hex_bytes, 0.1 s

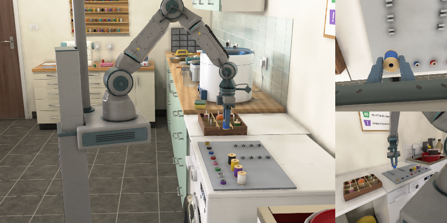R 256 499 1639, 0 100 -1, 4 -1 -100, 30. Base. Camera 624, 0 27 96, 100 0 0

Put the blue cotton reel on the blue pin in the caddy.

81D6D7801800800800D1F800800800
